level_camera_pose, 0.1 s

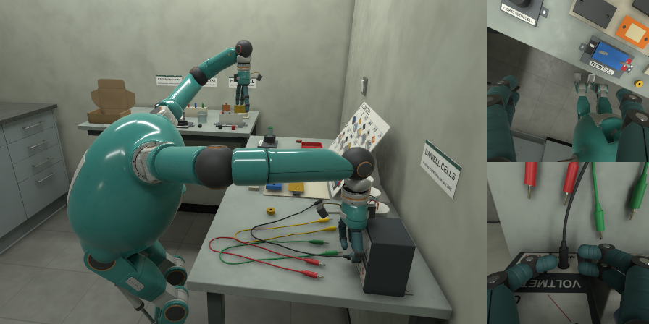R 261 492 650, 7 100 0, 7 0 100, 23, tips 0 -21 129, 12 20 131, -12 19 130. L 1 293 1432, -1 100 0, 22 0 -98, 126, tips 0 75 145, 12 -74 147, -12 -74 147. Base. Camera 535, 0 37 93, 100 0 0
R565623413507600500507500600023t500500500i500500500m500500500 L500573608499600500522500402126t500500500i500500500m500500500 B500500500

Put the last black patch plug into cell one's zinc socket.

R565619419507600500504500600022t500501500i500499500m500499500
